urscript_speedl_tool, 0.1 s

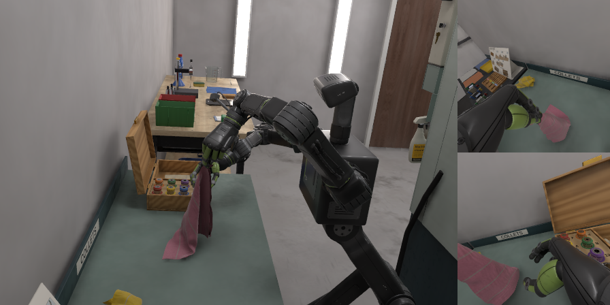R -53 642 1374, -17 57 -80, -98 -3 19, 38, tips 15 20 124, 24 74 126, 6 74 125, -10 41 66, -22 39 59. L -36 486 1210, -22 96 17, 52 -3 85, 0, tips 14 -40 126, 23 -44 124, 7 -53 128, -11 -43 56, -22 -41 51. Base. Camera 792, 2 35 94, 100 -7 0

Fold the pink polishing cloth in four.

speedl(in_tool([0.008, -0.017, 0.000, 0.10, -0.23, -0.02]), a=5) # right
rq_move(163) # right
set_thumb([-0.002, 0.025, 0.000]) # right
set_index([0.000, -0.031, 0.000]) # right
set_middle([0.000, -0.031, 0.000]) # right
set_ring([0.000, 0.000, 0.000]) # right
set_little([0.000, 0.000, 0.000]) # right
speedl(in_tool([-0.010, -0.042, 0.027, -0.02, -0.02, 0.08]), a=5) # left
rq_move(255) # left
set_thumb([0.000, 0.000, 0.000]) # left
set_index([0.000, 0.000, 0.000]) # left
set_middle([0.000, 0.000, 0.000]) # left
set_ring([0.000, 0.000, 0.000]) # left
set_little([0.000, 0.000, 0.000]) # left
set_base([0.000, 0.000, 0.00])
